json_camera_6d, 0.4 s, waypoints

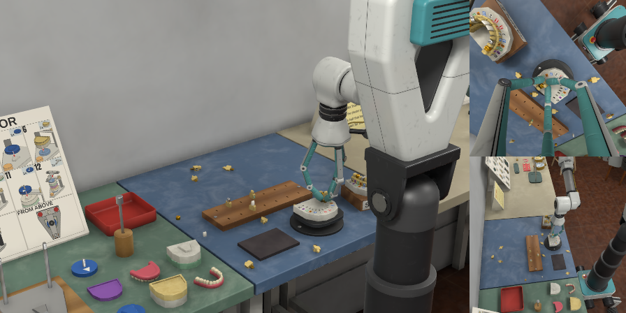R 209 91 1724, -1 88 48, -62 37 -69, 6, tips 0 -14 199, 2 1 198, -11 7 199. Base. Camera 869, -1 -91 -42
{"arm": {"position": [0.209, 0.091, 1.724], "rotation": [0.787, 0.300, -0.539, -0.617, 0.374, -0.692], "gripper": 0.006, "thumb": [0.000, -0.014, 0.199], "index": [0.002, 0.001, 0.198], "middle": [-0.011, 0.007, 0.199]}, "base": [0.000, 0.000, 0.000]}

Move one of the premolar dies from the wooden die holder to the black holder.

{"arm": {"position": [0.209, 0.094, 1.725], "rotation": [0.787, 0.300, -0.539, -0.617, 0.374, -0.692], "gripper": 0.000, "thumb": [0.000, -0.006, 0.196], "index": [-0.001, -0.001, 0.197], "middle": [-0.003, -0.003, 0.195]}, "base": [0.000, 0.000, 0.000]}
